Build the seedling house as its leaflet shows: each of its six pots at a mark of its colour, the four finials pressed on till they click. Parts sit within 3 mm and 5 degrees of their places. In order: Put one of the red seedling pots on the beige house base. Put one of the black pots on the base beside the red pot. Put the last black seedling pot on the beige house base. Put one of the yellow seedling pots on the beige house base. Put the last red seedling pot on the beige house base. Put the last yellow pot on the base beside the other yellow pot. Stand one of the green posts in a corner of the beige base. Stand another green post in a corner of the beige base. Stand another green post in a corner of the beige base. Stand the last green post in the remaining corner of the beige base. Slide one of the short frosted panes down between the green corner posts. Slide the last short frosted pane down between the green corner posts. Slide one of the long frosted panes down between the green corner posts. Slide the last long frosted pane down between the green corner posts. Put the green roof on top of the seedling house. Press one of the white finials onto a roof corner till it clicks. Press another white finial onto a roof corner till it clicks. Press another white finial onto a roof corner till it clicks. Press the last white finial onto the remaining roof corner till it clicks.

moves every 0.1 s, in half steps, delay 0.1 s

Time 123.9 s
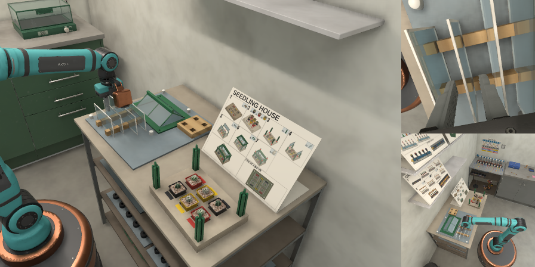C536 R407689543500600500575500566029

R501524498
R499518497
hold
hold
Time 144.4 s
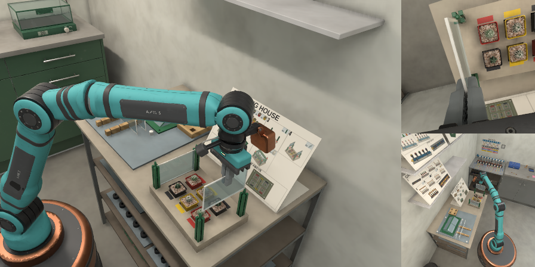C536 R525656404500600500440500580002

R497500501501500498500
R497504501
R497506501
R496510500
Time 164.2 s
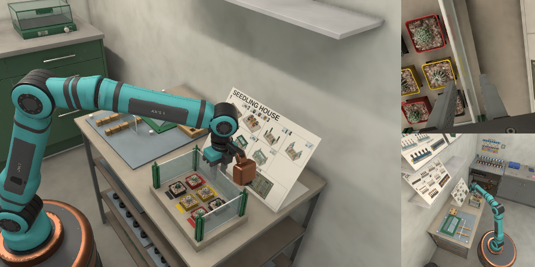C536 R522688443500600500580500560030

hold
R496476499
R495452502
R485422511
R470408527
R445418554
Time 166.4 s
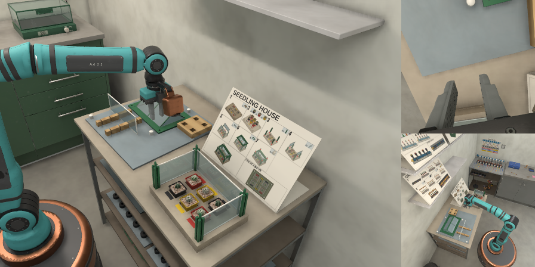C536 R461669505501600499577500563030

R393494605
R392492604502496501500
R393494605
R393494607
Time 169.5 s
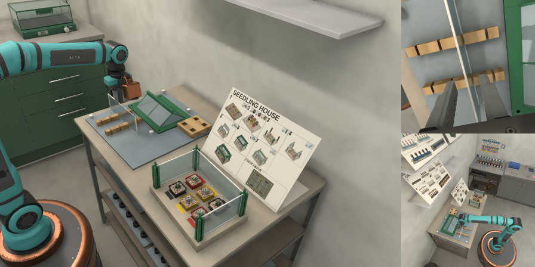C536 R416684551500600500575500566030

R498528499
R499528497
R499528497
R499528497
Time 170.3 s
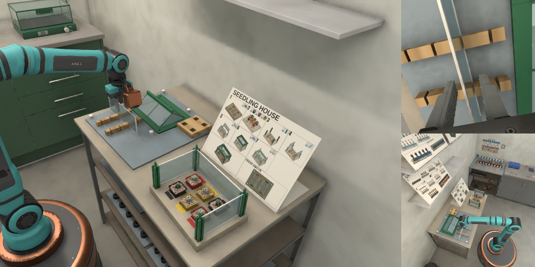C536 R416694551500600500575500566030

hold
R499498497500500500470
hold
hold
hold
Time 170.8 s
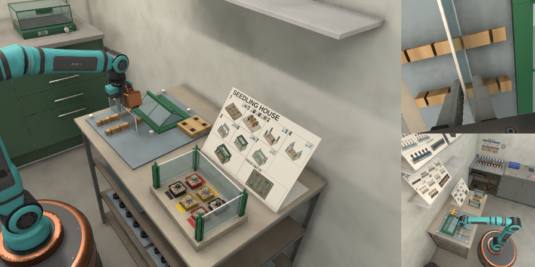C536 R416694551500600500575500566003

hold
hold
R498478499
R501456498
R504420491
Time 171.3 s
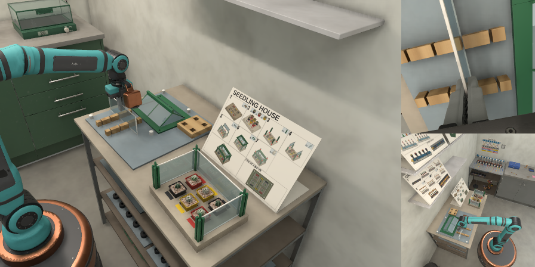C536 R416693551500600500575500566002

R510398478
R526392450
R541402421501502498500
R555426397
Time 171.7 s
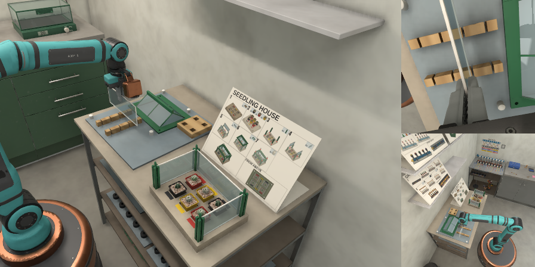C536 R418678547500600500575500566002

R562446382500504500500
R565460375
R568468372
R567472369498502499500
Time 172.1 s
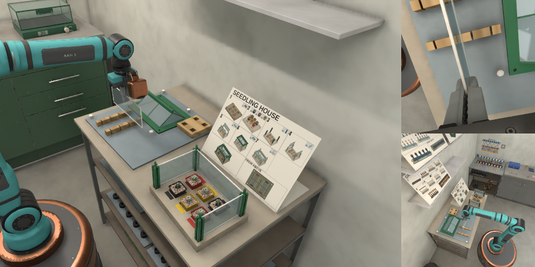C536 R428669528499600501576500565002

R567474369
R567474369
R569474370499502497500
R569474370499504497500
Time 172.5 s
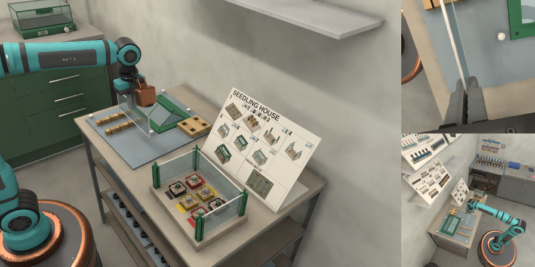C536 R439665508499600501577500564002

R569474370
R567474369
R567474369498502499500
R567474369
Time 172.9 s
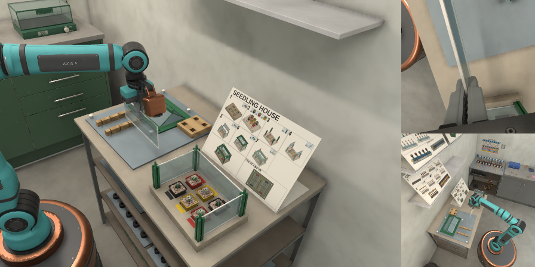C536 R450661487500600501578499563002

R569474370498504499500
R569474370
R569474370
R567474369496502499500
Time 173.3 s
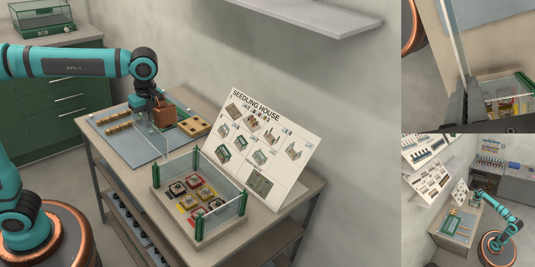C536 R461657467500600501579499562002

R567474369
R567474369498502499500
R569474370498502499500
R569478370
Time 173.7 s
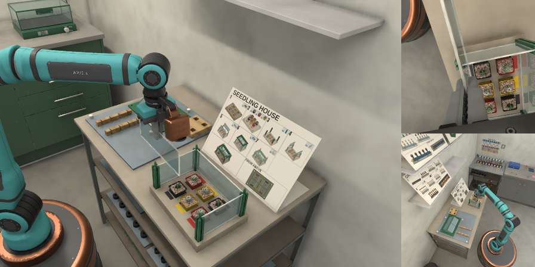C536 R473653446500600501579499561002

R567482371498504499500
R564494377
R559508386
R542526418
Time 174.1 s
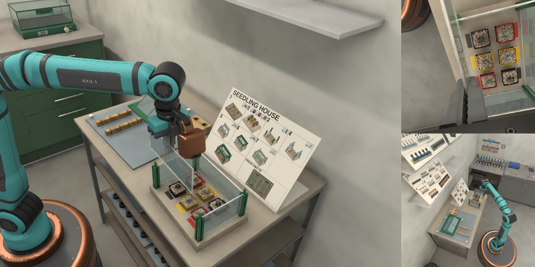C536 R484650426500600501580499560002

R523538451
R507530481
R500516494
hold
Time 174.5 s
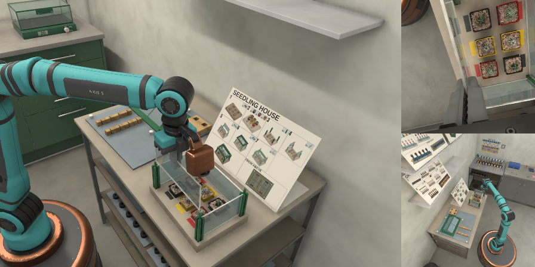C536 R488656418500600500580500559002

R498500499
hold
hold
hold
hold
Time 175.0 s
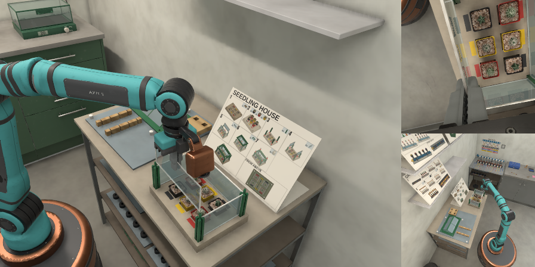C536 R488656418500600500580500559002

R496496500
R495496502
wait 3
R498496499
hold
R498498499
R498500499499498502500
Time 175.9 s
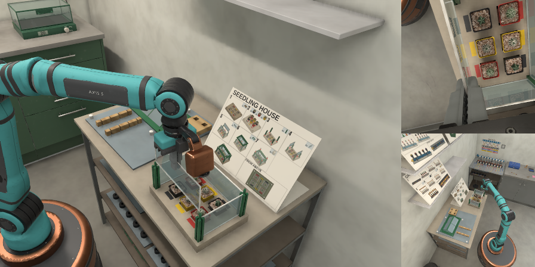C536 R488656418500600500580500559002

R498504499
R497508501
R496510500
R496512500
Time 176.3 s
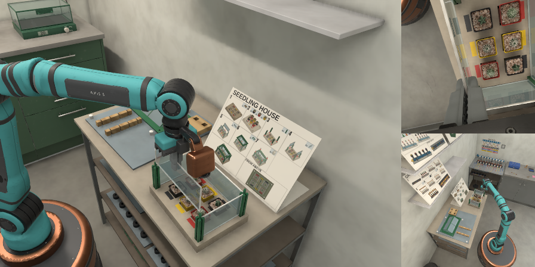C536 R488657418499600500580501560002

R496510499
R498512499
R498512499
R497512501
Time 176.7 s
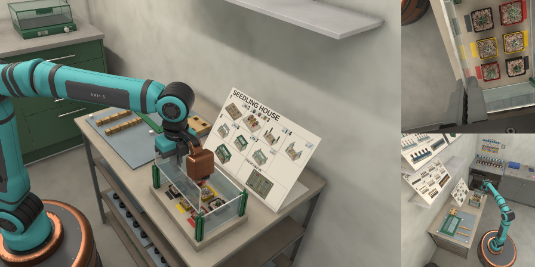C536 R488659418499600500580501560002

R496512500
R496512500
R496512499
R498512499
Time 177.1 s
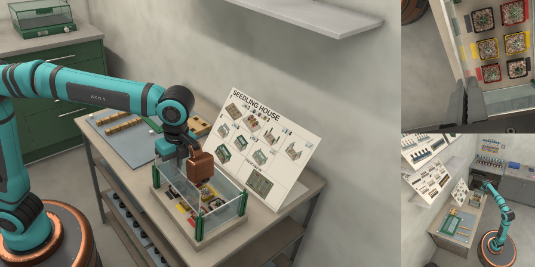C536 R488662418499600500580501560002

R498510499
hold
hold
hold
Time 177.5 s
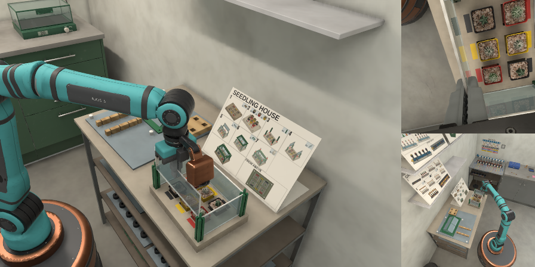C536 R488664418499600500580501560002

hold
R497508501
R497522501
R497544501
R498562499
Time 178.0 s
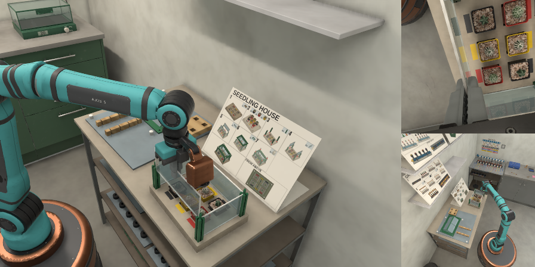C536 R488666418499600500580501560002

R496576499
R496582499
R496574500
R497560501
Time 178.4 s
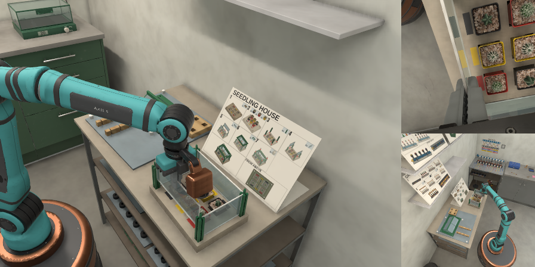C536 R488677418499600500580501560002

R497544501
R498532499
hold
hold
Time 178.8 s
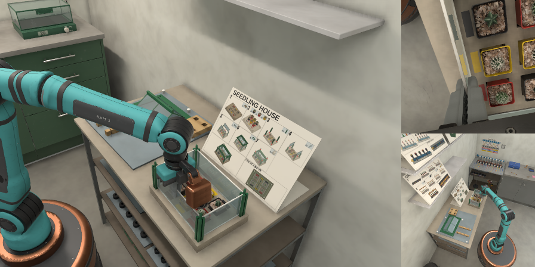C536 R488686418499600500580501560002

hold
R498504499
R498506499
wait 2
R497502501500500500528
R496500500
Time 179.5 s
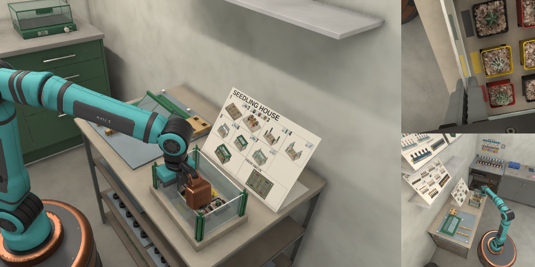C536 R488687418500600500580501560003

R496496500
hold
hold
R498496499
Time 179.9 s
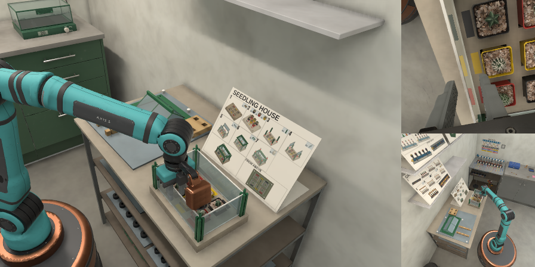C536 R488687418499600500580501560030

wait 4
R498478499
R497456503501500498500
R493430519
R489416541
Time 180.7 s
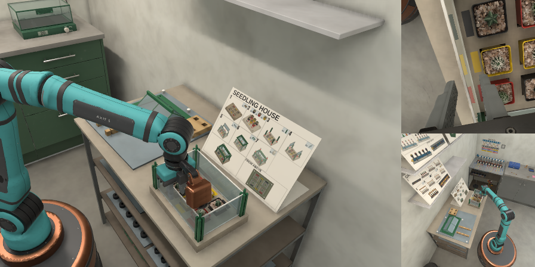C536 R488685418499600500580501560030

R483432579
R477458611
R471486632
R468502640
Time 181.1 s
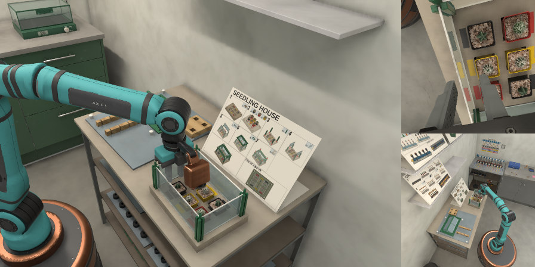C536 R486674428500600500580500560030

R468508640502498501500
R467512642
R469512642
R468512644
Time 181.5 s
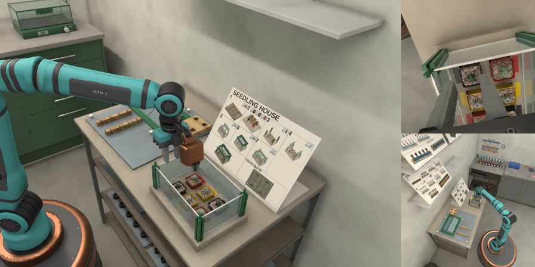C536 R481675450500600500580500561030

R469514642
R469514642
R467514642500498500500
R466514643
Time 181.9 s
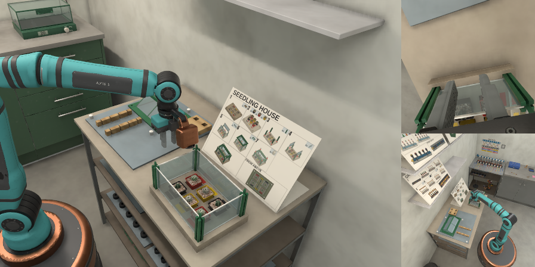C536 R477677473500600500579500561030

R468514644
R468514644503498499500
R469514642
R469514642
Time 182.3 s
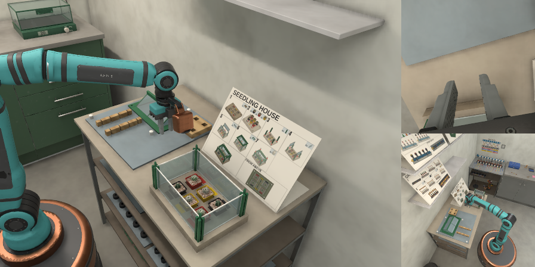C536 R472680496500600499579501562030

R469512642
R468512644
R468512644502498501500
R468514644
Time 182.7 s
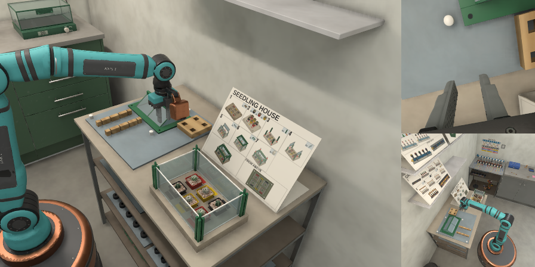C536 R467682519500600499579500562030

R469514642
R469514642
R469514642
R469514642
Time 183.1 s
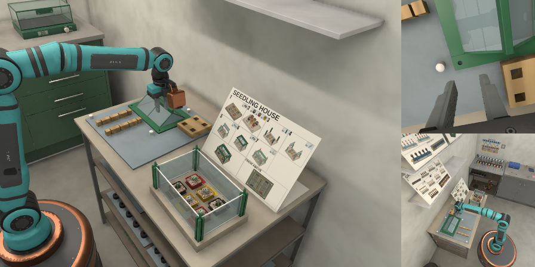C536 R462685542500600499578500563030

R470514639502498501500
R471512630
R476510607
R483506579
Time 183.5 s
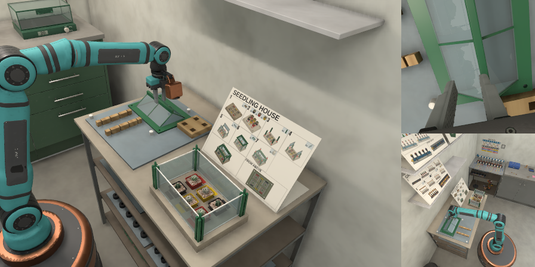C536 R458687564500600499578500563030

R489504545
hold
R497500507
hold
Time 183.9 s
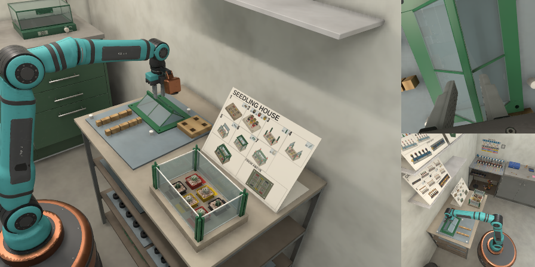C536 R456688574500600500577500563030

R500498500
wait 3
R501498498
hold
hold
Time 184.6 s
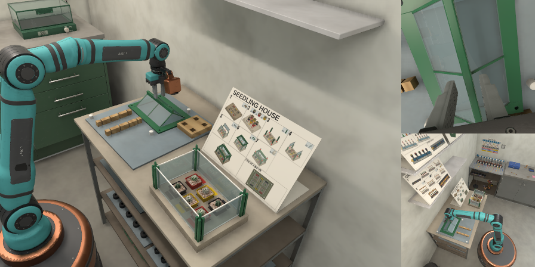C536 R456688575500600500577500563030

R499498497
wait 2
R499508497
R500518496
R498526495
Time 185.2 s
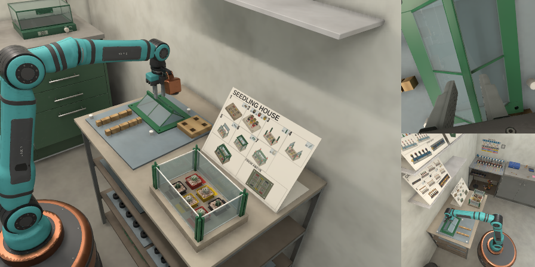C536 R456689574500600500577500563030

R499528497
R498528499
R498526499
R498518499
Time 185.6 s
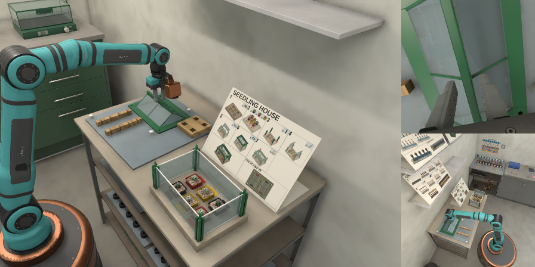C536 R456694574500600500577500563030

hold
hold
hold
R499498497501500498470
hold
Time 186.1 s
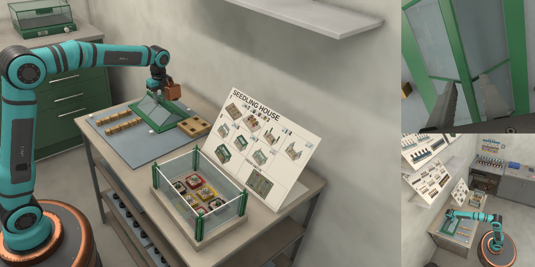C536 R456696574500600500577500563030

hold
hold
R498496499500500500500
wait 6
R497496501
hold
hold
R498478499
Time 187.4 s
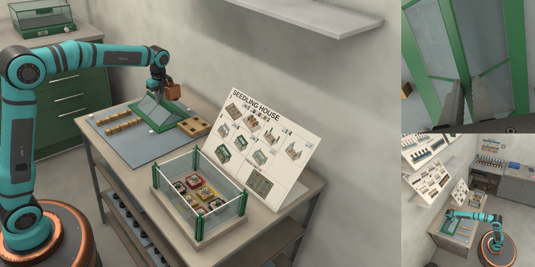C536 R456696574500600500577500563012

R499454497
R499418497
R500390494
R505372481
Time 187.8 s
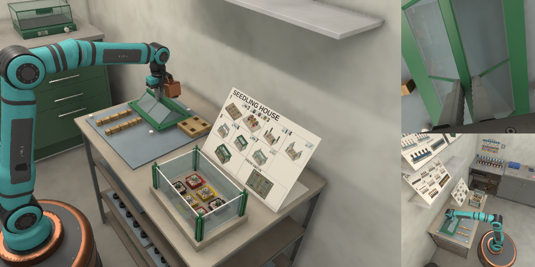C536 R456691574500600500577500563012

R513370460
R521382433500502500500
R529400408
R536426390
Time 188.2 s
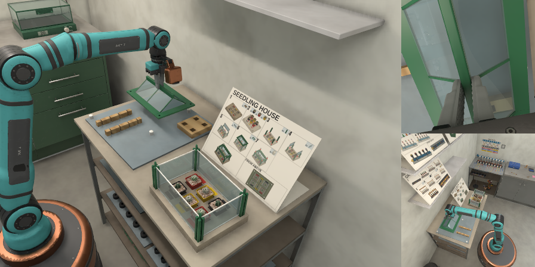C536 R458671569500600500578500563011

R541448376
R542462368
R543470366501502498500
R543474365
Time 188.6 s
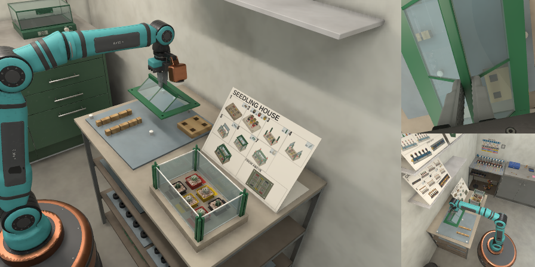C536 R464662551500600500578500563011

R543474365
R543474365498502499500
R543476365
R543474365
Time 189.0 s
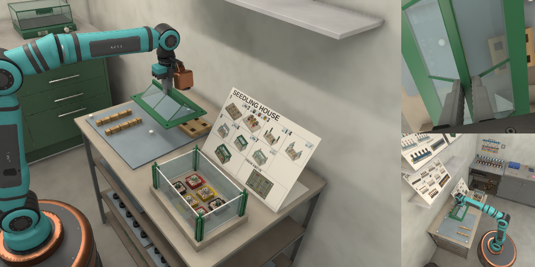C536 R471658529500600501578500562011

R543474365
R543474365
R543476366498502499500
R543476366
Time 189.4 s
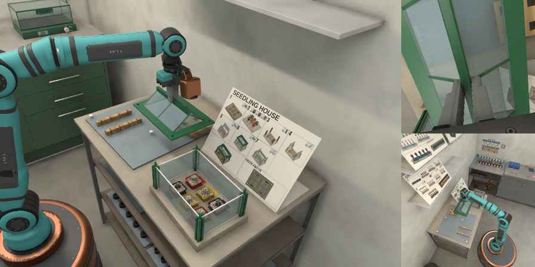C536 R479654507500600500579500562011

R545476367
R545476365500502500500
R545476365
R543476365
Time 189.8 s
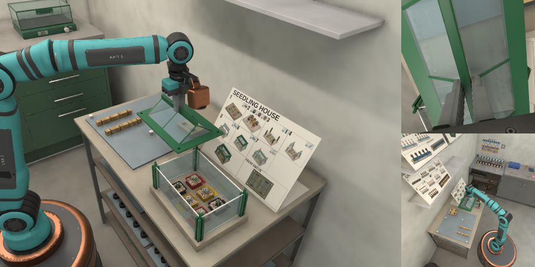C536 R486651486500600500579500561011

R543474365
R543474365499502497500
R543476365
R543478365498502499500
